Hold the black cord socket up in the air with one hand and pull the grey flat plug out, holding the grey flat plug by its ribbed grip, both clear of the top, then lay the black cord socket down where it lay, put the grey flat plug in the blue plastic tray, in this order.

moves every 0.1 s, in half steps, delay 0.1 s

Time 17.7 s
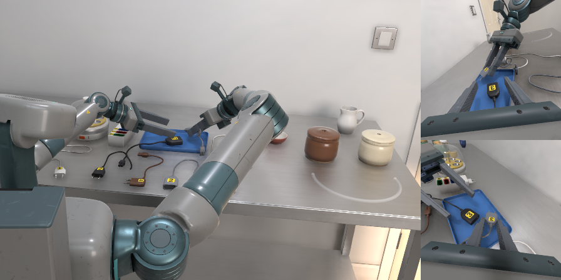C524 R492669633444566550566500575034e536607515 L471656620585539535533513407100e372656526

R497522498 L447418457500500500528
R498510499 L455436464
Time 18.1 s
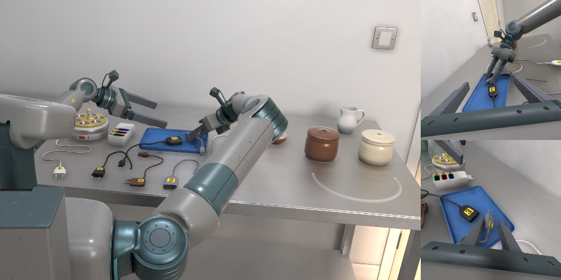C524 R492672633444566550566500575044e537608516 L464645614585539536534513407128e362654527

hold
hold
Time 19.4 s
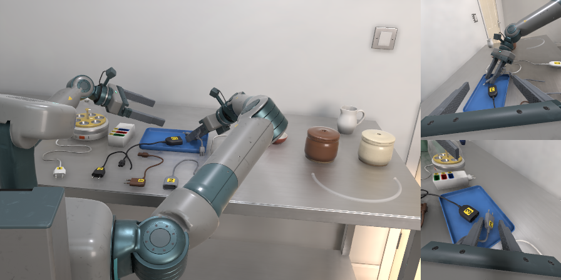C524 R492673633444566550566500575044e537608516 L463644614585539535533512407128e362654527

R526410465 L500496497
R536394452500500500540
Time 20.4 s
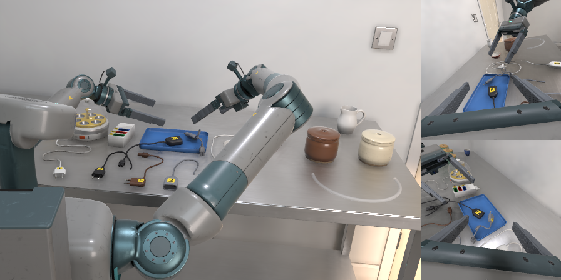C524 R504645619444566550567500574128e546592499 L464644614585539535533512407128e362653527

hold
hold
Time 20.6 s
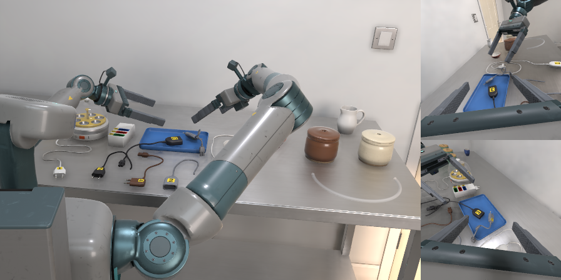C524 R504645619444566550567500574128e546592499 L463644614585539535533512407128e362653527

hold
hold
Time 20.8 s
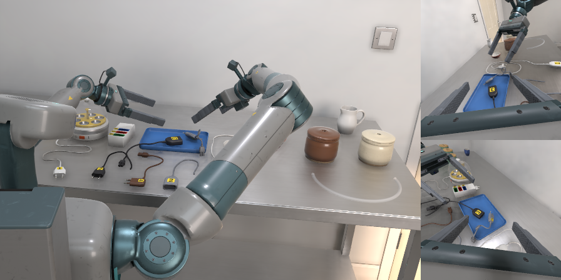C524 R504645619444566550567500574128e546592499 L463644614585539535533512407128e362653527

hold
hold
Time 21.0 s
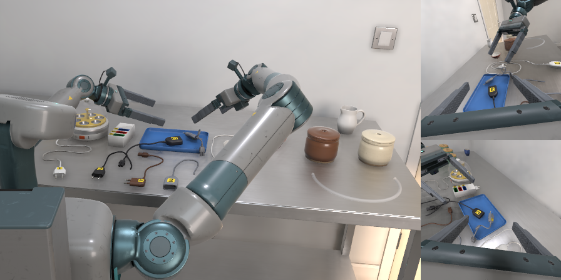C524 R504645619444566550567500574128e546592499 L463644614585539535533512407128e362653527

hold
hold
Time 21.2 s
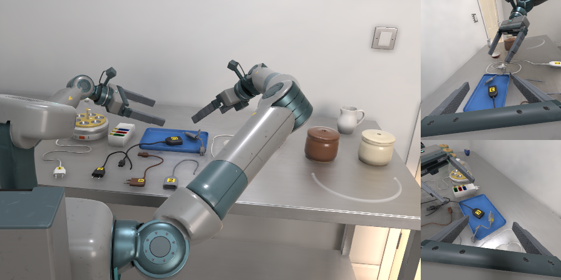C524 R504645619444566550567500574128e546592499 L463644614585539535533512407128e362653527

done
